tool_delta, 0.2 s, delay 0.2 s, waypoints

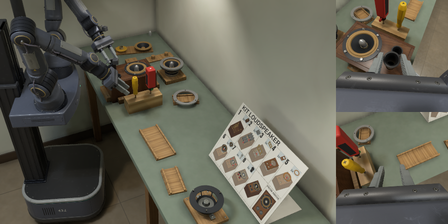R -193 1090 1491, 68 73 7, 9 0 -100, 36. L -292 1109 1786, 53 67 -51, -69 -1 -73, 41. Base. Camera 2109, 0 63 77, 100 0 0

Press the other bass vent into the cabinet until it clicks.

L491500508500503500490 B500500500
